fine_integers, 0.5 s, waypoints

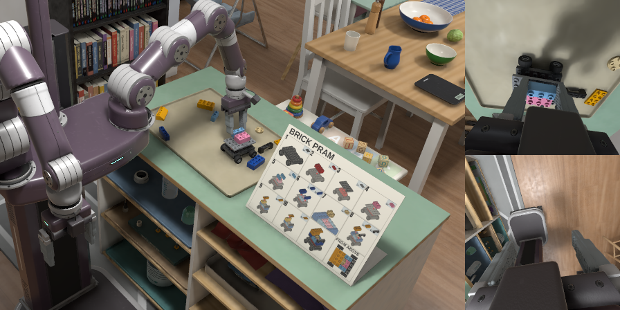R 349 -219 267, 0 0 -100, 0 -100 0, 94. L 81 606 92, 21 -3 -98, 12 99 0, 46. Base. Camera 1178 -671 1283, -51 60 -61, 70 71 11
34874,-21905,26680,-31399,0,-54,9400,8057,60564,9172,1730,29239,-254,4644,0,0,0

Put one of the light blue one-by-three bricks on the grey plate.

34915,-21841,26682,-31415,2,-35,9400,8169,60582,8775,1606,29341,-266,3643,18,-5,-9
